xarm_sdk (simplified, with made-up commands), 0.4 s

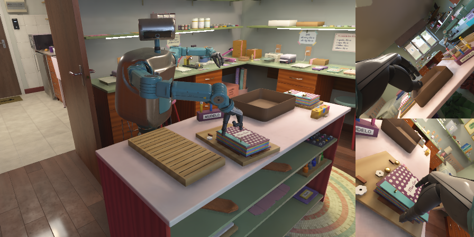R 613 -339 905, -1 2 -100, 63 77 1, 63, tips 15 -7 124, 15 99 125, 6 44 75. L 387 515 1038, 45 -50 -74, -49 56 -67, 14, tips 15 -32 124, 21 -61 126, 4 -61 125. Base. Camera 735 -1372 1385, -32 87 -38, 94 34 -3
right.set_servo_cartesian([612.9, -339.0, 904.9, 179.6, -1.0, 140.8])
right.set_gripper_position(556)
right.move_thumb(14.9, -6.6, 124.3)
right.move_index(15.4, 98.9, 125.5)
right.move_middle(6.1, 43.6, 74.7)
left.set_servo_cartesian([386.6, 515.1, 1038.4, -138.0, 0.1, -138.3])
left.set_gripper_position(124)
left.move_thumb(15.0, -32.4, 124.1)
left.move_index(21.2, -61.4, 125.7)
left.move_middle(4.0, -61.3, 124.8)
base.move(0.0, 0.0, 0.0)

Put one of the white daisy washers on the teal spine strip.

right.set_servo_cartesian([597.5, -313.6, 904.9, 179.6, -0.9, 144.5])
right.set_gripper_position(311)
right.move_thumb(15.5, 13.4, 109.6)
right.move_index(15.8, 77.6, 107.6)
right.move_middle(6.0, 43.2, 74.8)
left.set_servo_cartesian([386.9, 514.8, 1038.4, -138.0, 0.1, -138.3])
left.set_gripper_position(123)
left.move_thumb(14.9, -31.7, 124.1)
left.move_index(20.9, -62.1, 125.2)
